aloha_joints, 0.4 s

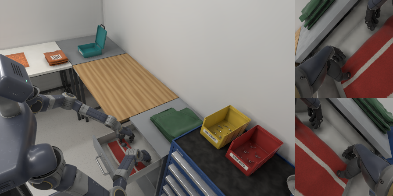R joints 30 50 -91 65 35 -41 37, 577 -87 695, -5 4 -100, 96 26 -4, 54, tips 15 9 124, 21 78 125, 4 78 125, -13 79 122, -28 81 109. L joints 32 54 -98 66 35 -40 45, 573 101 694, -5 -4 -100, -97 22 4, 54, tips 14 -10 124, 21 -79 125, 4 -79 126, -13 -79 122, -28 -81 109. Torso joints 554. Base. Camera 134 -700 1857, 46 63 -63, 84 -54 8
[0.555, 0.939, -1.716, 1.157, 0.616, -0.701, 0.781, 0.56, 0.014, -0.010, 0.124, 0.021, -0.079, 0.125, 0.004, -0.079, 0.126, -0.013, -0.079, 0.122, -0.028, -0.081, 0.109, 0.522, 0.872, -1.592, 1.126, 0.608, -0.720, 0.643, 0.56, 0.015, 0.009, 0.124, 0.021, 0.078, 0.125, 0.004, 0.078, 0.125, -0.013, 0.079, 0.122, -0.028, 0.081, 0.109, 0.554, 0.000, 0.000, 0.000]

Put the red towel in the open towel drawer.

[0.549, 0.938, -1.709, 1.145, 0.612, -0.687, 0.780, 0.65, 0.015, -0.006, 0.124, 0.021, -0.083, 0.125, 0.004, -0.084, 0.126, -0.013, -0.084, 0.122, -0.028, -0.086, 0.109, 0.506, 0.874, -1.583, 1.108, 0.612, -0.712, 0.641, 0.65, 0.015, 0.006, 0.124, 0.021, 0.083, 0.125, 0.004, 0.083, 0.125, -0.013, 0.084, 0.122, -0.028, 0.086, 0.109, 0.554, 0.000, 0.000, 0.000]
